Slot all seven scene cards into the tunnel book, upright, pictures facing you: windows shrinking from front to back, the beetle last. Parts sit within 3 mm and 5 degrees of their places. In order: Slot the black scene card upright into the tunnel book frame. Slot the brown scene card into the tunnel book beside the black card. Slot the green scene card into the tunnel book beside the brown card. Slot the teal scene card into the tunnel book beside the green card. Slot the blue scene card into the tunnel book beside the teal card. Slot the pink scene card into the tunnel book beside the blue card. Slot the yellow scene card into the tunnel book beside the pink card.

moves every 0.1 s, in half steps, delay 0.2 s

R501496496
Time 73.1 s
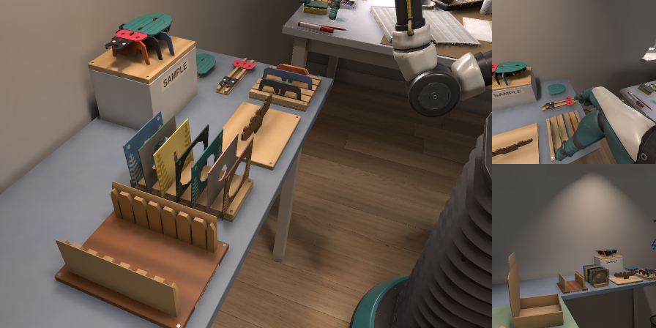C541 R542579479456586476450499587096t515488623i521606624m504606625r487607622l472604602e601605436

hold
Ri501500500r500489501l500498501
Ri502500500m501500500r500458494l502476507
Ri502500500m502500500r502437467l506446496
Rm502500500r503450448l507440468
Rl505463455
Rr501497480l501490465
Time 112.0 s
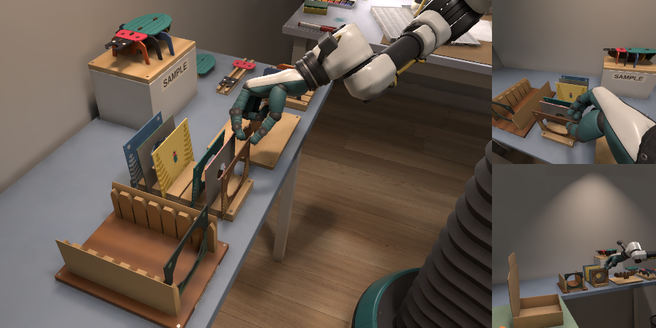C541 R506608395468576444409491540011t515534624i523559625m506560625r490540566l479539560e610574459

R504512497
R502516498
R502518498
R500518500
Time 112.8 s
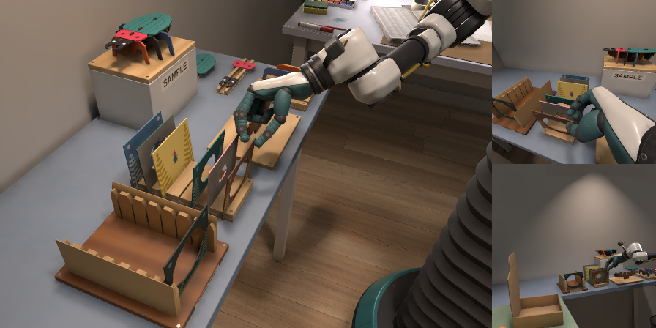C541 R507609395467576444409489540011t515534624i523559625m508560625r490540566l479539560e611575458

R500508498503502494500t501502500i500499500m498499500
R502498496507502493500t501507498i500497499m499496498r500500498l500500499
R501492494515502494500t502513496i499494498m499493497r500500497l501500497
R501492492523502495500t501514495i499493497m499493497r500500497
R501494490529502498500i499495498r500500497l501501497
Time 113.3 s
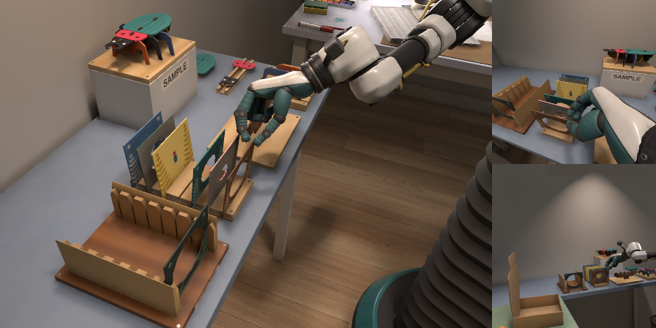C541 R507608395468580449409489540001t516541622i523556624m506557623r490540564l479539558e611576456

R504498488531500498500t499500500i500499500m500499500r500500497
R503502490527500497500r500500497l500500498
R501506494518502498500r500500497l500500498
R500508498510502499500l500500498
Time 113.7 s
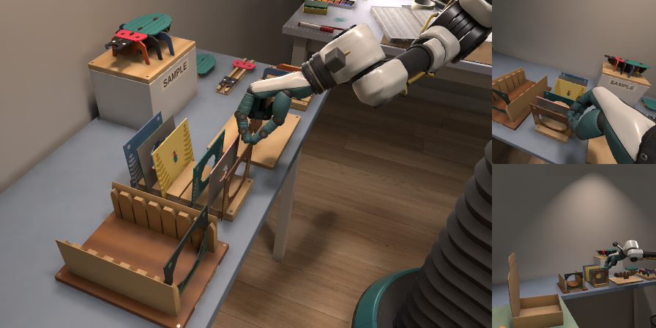C541 R507608393469589466409483538000t516544621i523555624m506556624r490540560l479540555e611580446

R500510500t500500501r500501497l500501498
R500510500502500498500l500501498
Rt499498501i500500501m500499500
Rt499499500r499502499l500501499
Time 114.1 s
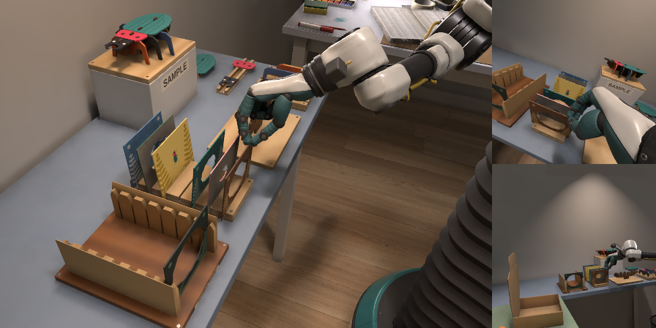C541 R507609394469590470409481537000t517543622i523555624m506556624r490541557l479540552e611581444

Rt499499500m500500501r499502500l500501500
Rt499499501i500499500m500501501r500501501l500500501
Rt500498501r500499503l501499502
Rt500501500m500499500r500499503l501499503
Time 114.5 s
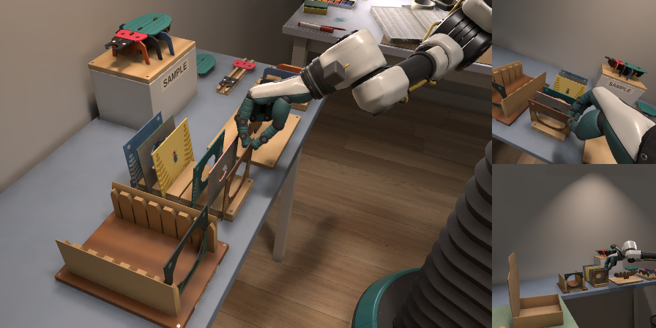C541 R507610394470591471409482537001t516540623i523556625m506556625r490542557l478541552e611581444

Rt500503499i500498499m500498499r500500501l501500501
R500496498t500504499r500501499l500500499
R501486496t500504499i500497499m500498499r500501498l500501498
R499472494
R496448485t500505498i499496499m500497499r500501498l500501499
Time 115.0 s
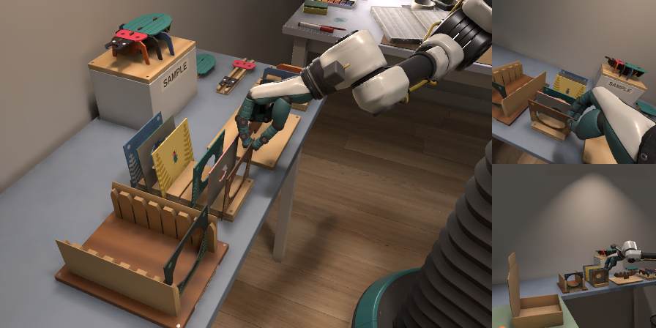C541 R507610394470591471409482538000t516541623i524555625m506555624r490542559l479541553e611581444

R493430477t501507498l500500499
R488418468t501508497i499496498l500500499
R485414460m500496498
R482416453i499495498
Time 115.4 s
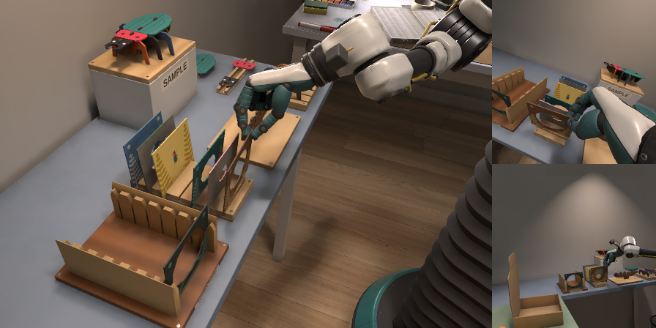C541 R506599391469591471409482538000t516541623i523555625m506555624r490543557l478542552e606581440

R478424449
R471436442500500498500
R462454435499500496500
R454474432497500496500
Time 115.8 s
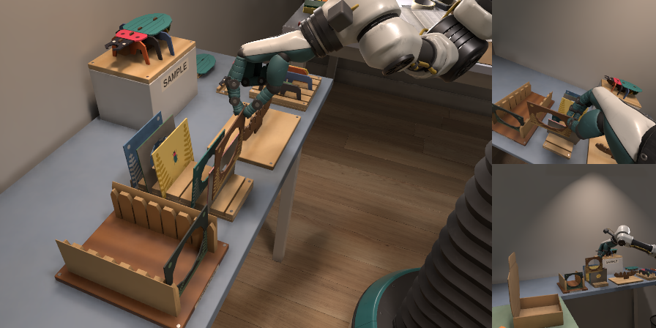C541 R502585382470591471409482537000t516541623i523554625m506554624r490543556l478542551e599581429

R451488429497502494500
R449496429497502494500
R448500431497500494500i499496499
R455510440497500494500t501509496i499495498m499495498
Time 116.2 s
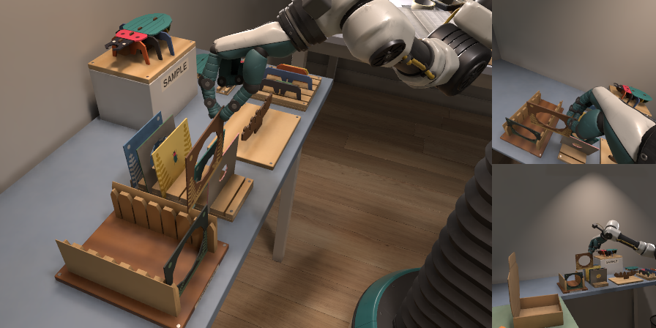C541 R492579367474591469409487538000t516541623i523554625m506554624r490543556l478542551e588574406

R464518451t501511496i499494498
R480526469498502498500t502513495i499493497m499494497
R492530485
R499526496t501510497i499495498m500495498r500500499
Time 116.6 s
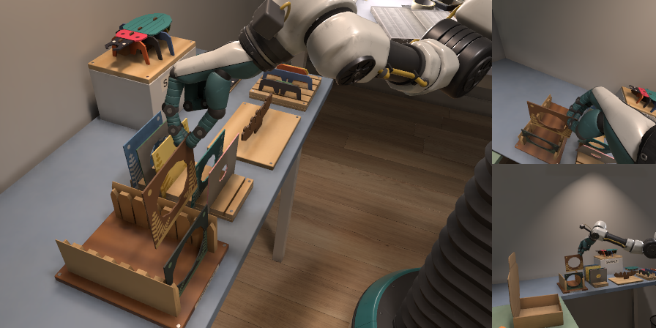C541 R482582355478592468408491539000t516542623i524554625m506554624r490543556l478542551e583568396

R502516500t501507498i499496499m500497499
R502506500
Rm500496498
Rt501508497
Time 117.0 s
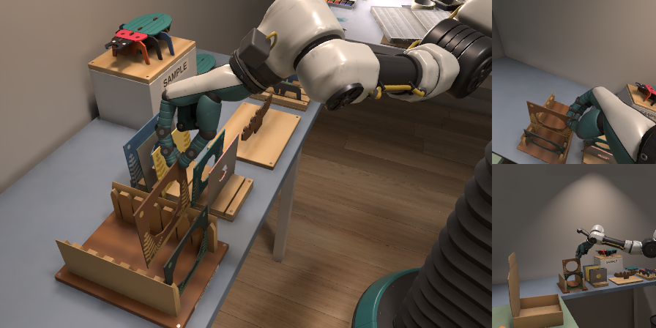C541 R481587354478592467408492539000t516541623i524554625m506554624r490543556l478542551e584569396

hold
hold
hold
hold
R506496501
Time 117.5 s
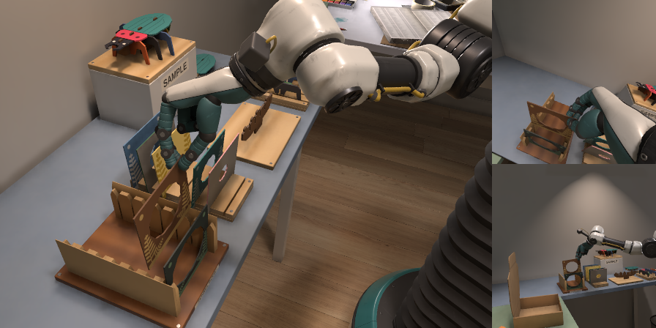C541 R481588354478592467408492539000t516541623i524554625m506554624r490543556l478542551e584569396

R506494501
hold
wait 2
R504496501498500502500
R506498501
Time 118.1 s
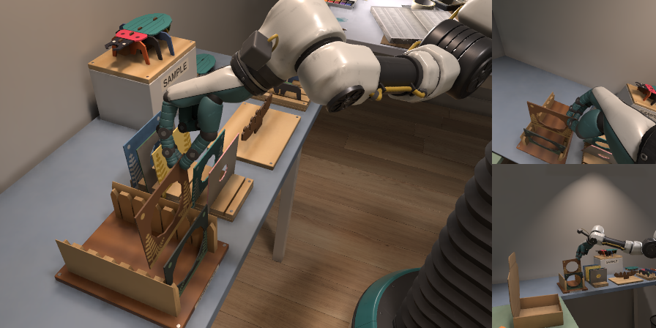C541 R482587354478592467408492539000t516541623i524554625m506554624r490543556l478542551e584569396

R508500501498502504500
R508504501497502506500
R508514501497502506500
R506526501498502504500
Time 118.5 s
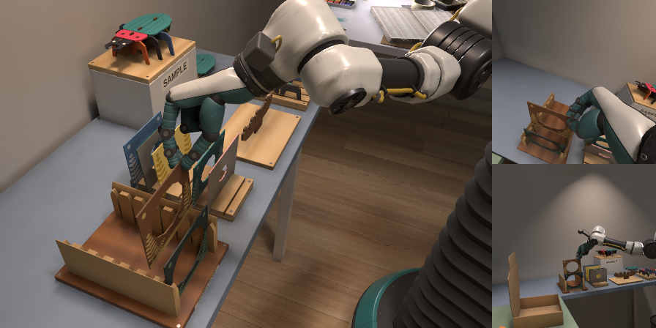C541 R482588354475591466409490540000t516541623i524554625m506554624r490543556l478542551e586570397

R504532501
R504534499
R504540499
R504548499
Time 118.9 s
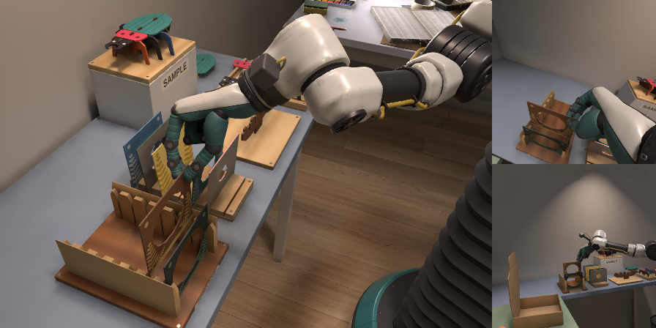C541 R483594354474590465409489541000t516541623i524554625m506554624r490543556l478542551e587572398

R504552501
R502548500
R502536500
R502524500
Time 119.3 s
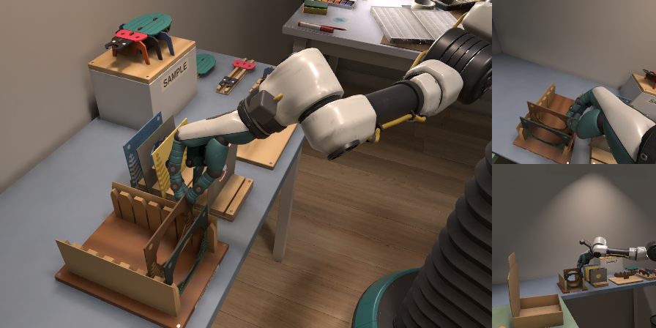C541 R483606354474590465409489541000t516541623i524554625m506554624r490543556l478542551e589573398

R504510501
hold
hold
hold
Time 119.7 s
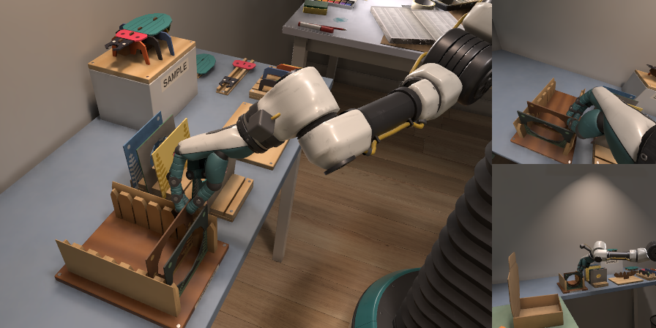C541 R483609354474590465409489541000t516542623i524554625m506554624r490543556l478542551e590573399

Rt501506498
Rt500502499i500499499m500499499
Rt500499500i500501500m500501500
Rt500497500i500503500m500503500
Rt500497500i500503500m500503500
hold
R502494498t500497500i500502500r500499502l501499502
R502486498t500497501m500501501l500499504
